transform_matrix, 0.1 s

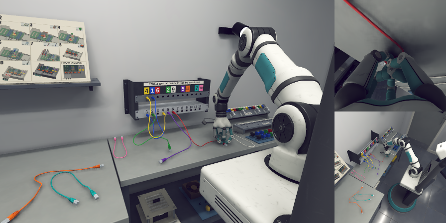R 556 -223 868, -22 3 -97, -12 -99 0, 7, tips 0 -1 140, -14 5 114, 6 13 139, -8 17 141, 21 7 89. Base. Camera -144 447 1308, 87 -40 -27, -41 -91 2
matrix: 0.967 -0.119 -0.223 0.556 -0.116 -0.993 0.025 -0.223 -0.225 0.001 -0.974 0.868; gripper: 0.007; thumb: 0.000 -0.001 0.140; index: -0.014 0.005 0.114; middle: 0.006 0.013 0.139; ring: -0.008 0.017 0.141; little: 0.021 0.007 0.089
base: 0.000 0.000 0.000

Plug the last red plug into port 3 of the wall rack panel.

matrix: 0.967 -0.123 -0.225 0.557 -0.120 -0.992 0.027 -0.225 -0.227 0.001 -0.974 0.873; gripper: 0.000; thumb: 0.000 0.015 0.127; index: -0.019 0.006 0.107; middle: 0.001 0.000 0.130; ring: -0.006 0.004 0.135; little: 0.020 0.007 0.094
